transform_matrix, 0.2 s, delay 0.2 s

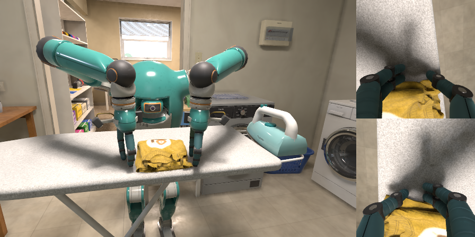R 578 -113 897, -1 3 -100, -98 -21 0, 26, tips 0 -22 146, 12 21 147, -12 21 147. L 605 79 897, 0 -4 -100, 96 -27 1, 40, tips 0 29 146, 12 -28 147, -12 -28 147. Camera 1115 -94 1165, -94 22 -28, 22 98 2
right matrix: 0.213 -0.977 -0.011 0.578 -0.976 -0.213 0.033 -0.113 -0.035 0.003 -0.999 0.897; gripper: 0.026; thumb: 0.000 -0.022 0.146; index: 0.012 0.021 0.147; middle: -0.012 0.021 0.147
left matrix: 0.274 0.962 -0.003 0.605 0.961 -0.273 -0.040 0.079 -0.039 0.008 -0.999 0.897; gripper: 0.040; thumb: 0.000 0.029 0.146; index: 0.012 -0.028 0.147; middle: -0.012 -0.028 0.147

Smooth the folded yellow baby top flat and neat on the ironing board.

right matrix: 0.213 -0.977 -0.011 0.579 -0.976 -0.213 0.034 -0.104 -0.035 0.003 -0.999 0.897; middle: -0.012 0.022 0.147
left matrix: 0.274 0.962 -0.002 0.605 0.961 -0.274 -0.041 0.070 -0.040 0.009 -0.999 0.896
